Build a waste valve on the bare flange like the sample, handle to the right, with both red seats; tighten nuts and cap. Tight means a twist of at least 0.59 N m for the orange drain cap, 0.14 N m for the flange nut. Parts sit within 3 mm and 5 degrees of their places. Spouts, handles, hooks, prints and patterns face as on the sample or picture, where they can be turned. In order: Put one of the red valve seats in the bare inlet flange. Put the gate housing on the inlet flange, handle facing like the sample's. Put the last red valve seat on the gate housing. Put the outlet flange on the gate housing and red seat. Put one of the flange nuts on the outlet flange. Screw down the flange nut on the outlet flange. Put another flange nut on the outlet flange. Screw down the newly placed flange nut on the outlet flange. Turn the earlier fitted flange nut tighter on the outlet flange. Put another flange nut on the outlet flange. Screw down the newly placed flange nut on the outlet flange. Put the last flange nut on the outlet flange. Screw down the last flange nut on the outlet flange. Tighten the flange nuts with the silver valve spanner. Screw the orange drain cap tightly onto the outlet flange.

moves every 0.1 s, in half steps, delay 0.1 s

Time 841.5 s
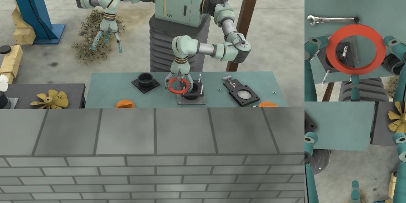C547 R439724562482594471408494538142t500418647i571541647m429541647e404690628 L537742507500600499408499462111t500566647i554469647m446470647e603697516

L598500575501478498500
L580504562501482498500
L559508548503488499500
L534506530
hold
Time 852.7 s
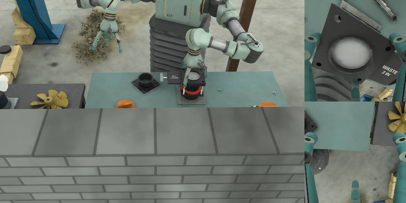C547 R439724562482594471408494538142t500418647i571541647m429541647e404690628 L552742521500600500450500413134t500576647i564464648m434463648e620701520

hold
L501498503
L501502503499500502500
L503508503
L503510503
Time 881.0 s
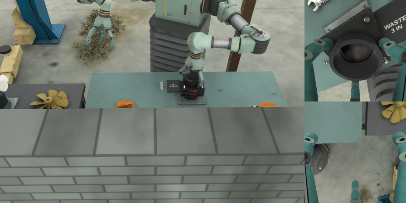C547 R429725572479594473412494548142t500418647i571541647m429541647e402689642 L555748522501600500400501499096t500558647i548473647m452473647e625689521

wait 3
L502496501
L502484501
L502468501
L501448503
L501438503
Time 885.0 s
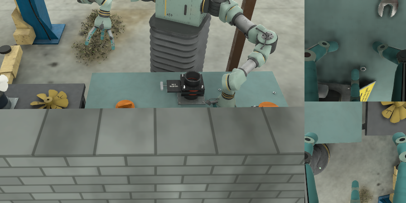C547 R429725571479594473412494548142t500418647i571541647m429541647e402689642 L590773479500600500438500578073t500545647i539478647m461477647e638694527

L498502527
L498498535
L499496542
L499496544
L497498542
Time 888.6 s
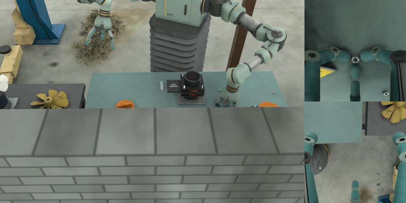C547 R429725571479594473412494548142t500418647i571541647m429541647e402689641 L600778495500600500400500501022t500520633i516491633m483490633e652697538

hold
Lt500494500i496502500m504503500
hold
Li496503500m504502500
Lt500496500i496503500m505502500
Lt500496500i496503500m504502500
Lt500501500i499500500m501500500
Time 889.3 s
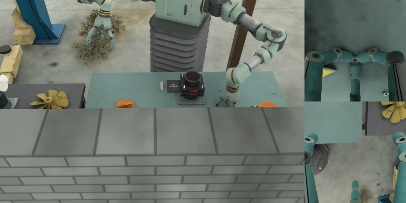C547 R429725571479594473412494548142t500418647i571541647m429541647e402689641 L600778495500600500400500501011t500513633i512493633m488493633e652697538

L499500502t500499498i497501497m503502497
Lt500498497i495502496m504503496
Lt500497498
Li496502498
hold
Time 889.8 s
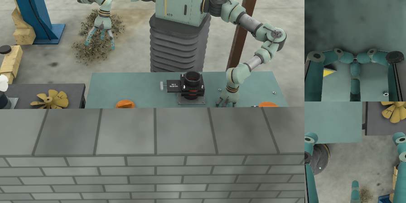C547 R429725571479594473412494548142t500418647i571541647m429541647e402689641 L600779495500600500400500501009t500513632i511494632m489494632e652697538

hold
L492476505500496500500
L478454509500492500500
L452430514499482502500
L430418521500472500500
L412410525500464500500
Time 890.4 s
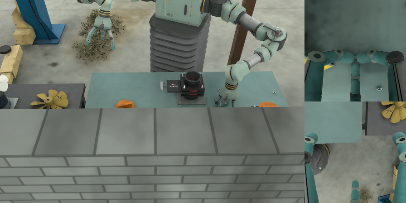C547 R429725571479594473412494548142t500418647i571541647m429541647e402689641 L597773496500600500400500496009t500513632i511494632m489494632e651696537

L405406527500462500500
L402406530500460500500
L403404530500460500500
L402406530500460500500
L399410531500458500500
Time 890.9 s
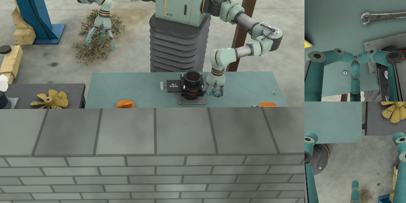C547 R429725571479594473412494548142t500418647i571541647m429541647e402689641 L577754501500600500405500469009t500513632i511494632m489494632e642690530

L392428532500456500500
L383450533500452500500
L383484533502452501500
L390510532501454503500
L421534524499466502500
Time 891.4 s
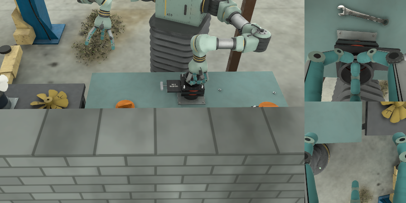C547 R429725572479594473413494548142t500418647i571541647m429541647e402689641 L553741507500600499420500440009t500513632i511494632m489494632e622686520

L453544517499480502500
L482534508
hold
L502504501
L502500501
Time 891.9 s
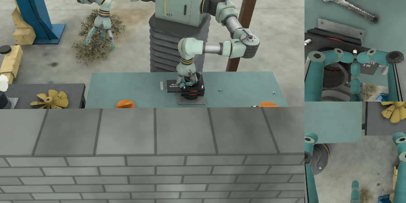C547 R429725572479594473412494548142t500418647i571541647m429541647e402689642 L542748510500600500430500428009t500513632i511494632m489494632e613692518

hold
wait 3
L504498501
Li497503497m503502498
hold
hold
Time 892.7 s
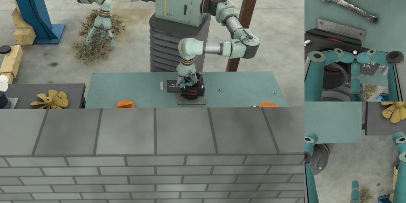C547 R429725572479594473412494548142t500418647i571541647m429541647e402689642 L543748510500600500430499429009t500513632i511494632m489494632e613692518

L504500501
L504504501
L504508501
L502512501501500498500
L502512501
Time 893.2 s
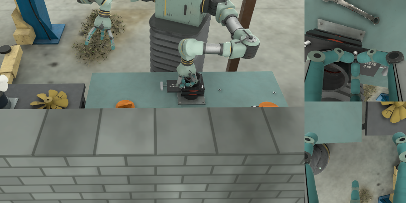C547 R429725572479594473412494548142t500418647i571541647m429541647e402689642 L543749510499600500430499429009t500513632i511495632m489494632e613693518

L502512501
hold
hold
hold
Li496501498
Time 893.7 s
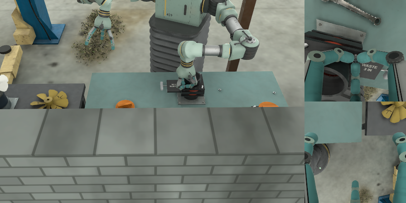C547 R429725571479594473412494548142t500418647i571541647m429541647e402689642 L543751510500600500430500429009t500513632i511495632m489494632e613694518

Lt500499499i498500499m501501499
Lt500501500i501500500m500499500
Lt500502500i502500500m499499500
Lt500503500i503499500m498499500
Lt500504500i503498500m496498500
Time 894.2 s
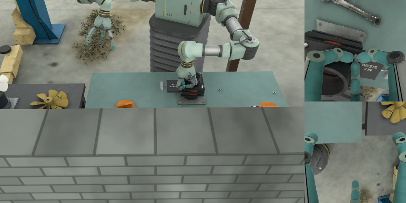C547 R429725572479594473412494548142t500418647i571541647m429541647e402689642 L543751510500600500430500429011t500514632i512494632m488493632e613694518

Lt500504500i504497500m496498500
Lm497498500
hold
Li501499501
Li500499501m499499501
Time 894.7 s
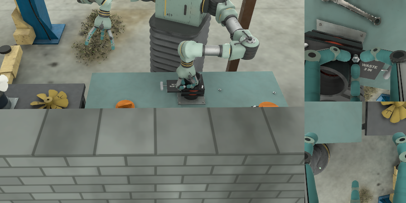C547 R429725572479594473412494548142t500418647i571541647m429541647e402689642 L543751510500600500430500429022t500519632i517491633m484491632e613694518

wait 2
L499504515500498500500
L492510522
L468510505
L453504476499500502500
L472500455
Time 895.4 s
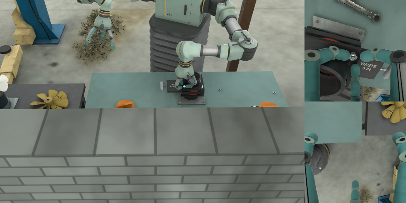C547 R429725572479594473412494548142t500418647i571541647m429541647e402689642 L540753511501600500431501428024t500519632i519489634m483490633e611695517

L502500454i496505498
L536502483i494507497
L558498522i498503499
L538496548i500501500
L503496550
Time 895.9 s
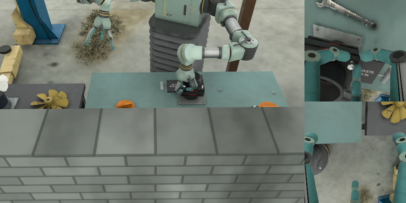C547 R429725571479594473412494548142t500418647i571541647m429541647e402689642 L543753507500600500430500428023t500519632i516491632m481493633e612695518

L462498516
L444498479i500499500
L465498457
L500498455
L537500486i494507498
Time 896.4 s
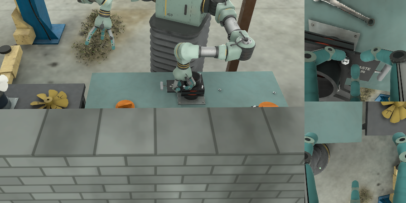C547 R429725571479594473412494548142t500418647i571541647m429541647e402689641 L538753507500600500431500428026t500519632i520486634m483490633e608695517

L558498522i498503499
L538496546
L505498549m503496499
L464498517m502498499
L443498481i500499500
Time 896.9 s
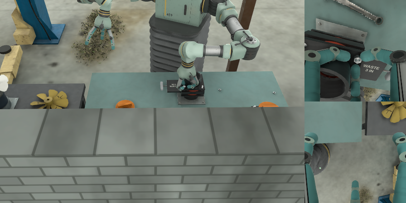C547 R429724572479594473413494548142t500418647i571541647m429541647e402689642 L543753511499600499430499428023t500520632i517491632m483490633e614695518

L465498457
L500498455
L537500486i494507498
L560498522i498503499
L538496546
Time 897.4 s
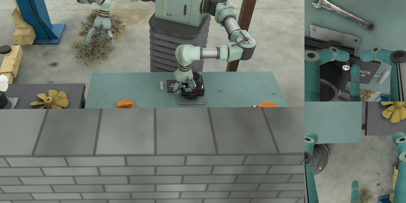C547 R429725571479594473412494548142t500418647i571541647m429541647e402689641 L541753506500600500430500428023t500519632i517490633m483490632e609694517

L503498548
L462498516
L443498481
L462498458i499499500
L500498455
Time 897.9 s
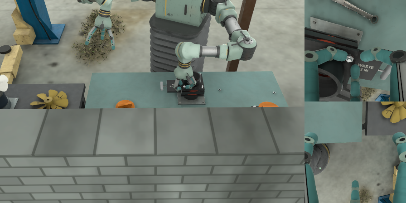C547 R430724572479594473412494548142t500418647i571541647m429541647e402689641 L539753509500600500431500428027t500519632i520484634m483490632e610695517

L537500486i494507497
L560498522i498503499
L538496546
L503498548m502498500
L462498516
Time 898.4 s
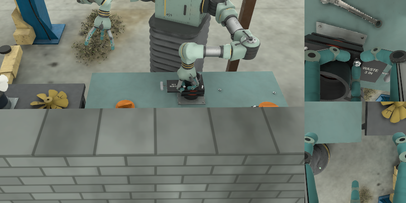C547 R429725572479594473413494548142t500418647i571541647m429541647e402689642 L544753510500600500430500428023t500519632i517491632m482491632e614694518

L441498480
L463498456i499499500
L500498455
L539500487i494507497
L561498520i497503498
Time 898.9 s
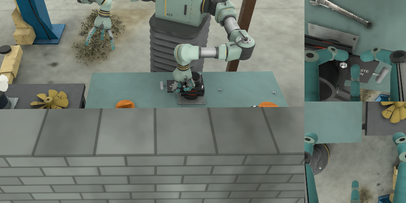C547 R429725571479594473412494548142t500418647i571541647m429541647e402689641 L539753505500600500430500428024t500519632i518489633m483490632e608694517

L542496535i499501499
L512498530i500500501
L494498515i501500501
L490498505m501499500
hold
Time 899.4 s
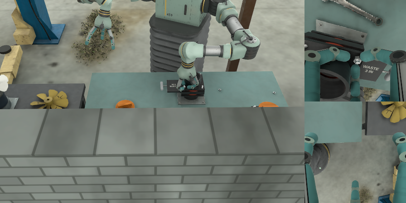C547 R429725572479594473413494548142t500418647i571541647m429541647e402689642 L543753510500600500430499428022t500519632i517491633m483490633e614694518

hold
hold
hold
hold
L499498515
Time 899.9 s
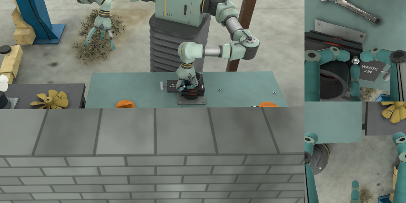C547 R429725572479594473412494548142t500418647i571541647m429541647e402689642 L543753510500600500430500428022t500519632i517491633m483490633e613694518

L492498522
L470498506
L453498476e446504491
L471496457i498499499e458504493
L501498456500502500500
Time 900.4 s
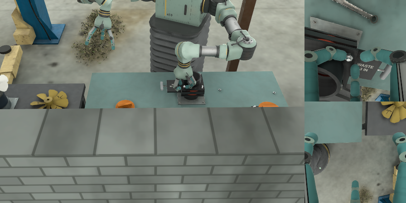C547 R430725572479594473412494548142t500418647i571541647m429541647e402689641 L539753510500600500431500428028t500519632i521483634m483490633e609694517

L538500484i493508497
L558500522i497503499
L538496546i500501500
L503496550
L464496517
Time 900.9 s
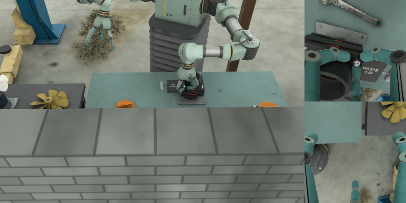C547 R429725572479594473413494548142t500418647i571541647m429541647e402689642 L544753510500600500430500429022t500519632i516490632m482491633e614695518

L443498481
L463498456
L500498455i497503499
L537500486i494507498
L560498522i497503499
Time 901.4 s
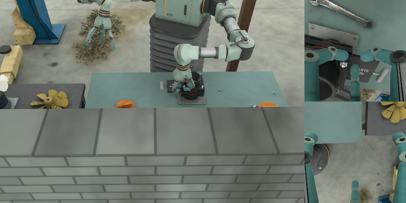C547 R429725571479594473412494548142t500418647i571541647m429541647e402689641 L539753505500600500430501429024t500519632i518489633m483490633e608694517

L538496546i499501500
L503498548
L462498516
L443498481
L462498458
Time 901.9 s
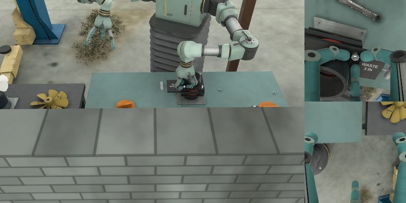C547 R430724572479594473413494548142t500418647i571541647m429541647e402689642 L541753511500600500430500429024t500519632i518490634m483490633e612695518

L500498455
L537500486i494507497
L558498522i498503498
L538496548
L503498548i501500500
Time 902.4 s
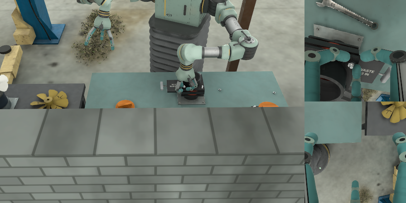C547 R429725571479594473412494548142t500418647i571541647m429541647e402689642 L543753507500600500430500429023t500519632i516490632m481493633e612694517

L462498516
L444498479
L462498458
L500498455i497504499
L539500487i494507498
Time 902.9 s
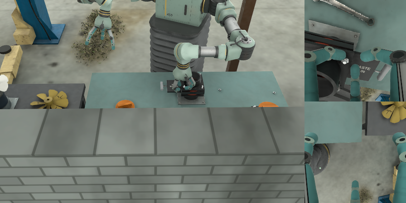C547 R429725571479594473412494548142t500418647i571541647m429541647e402689641 L538752507500600500430500429026t500519632i520487634m483490633e608694517

L560498522i497502499
L538496548i499501500
L503498550
L462498516i501500500
L444498479
